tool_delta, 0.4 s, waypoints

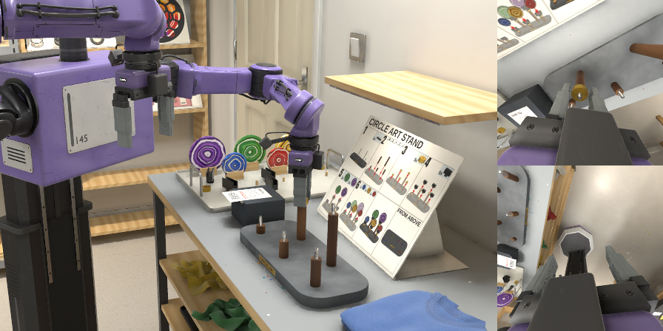R -188 306 1158, 0 100 0, -60 0 -80, 94. L 126 533 1433, 0 100 0, -29 0 -96, 38. Base. Camera 665, 0 30 95, 100 0 0

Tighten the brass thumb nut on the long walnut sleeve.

R500500500 L500500500499500491492
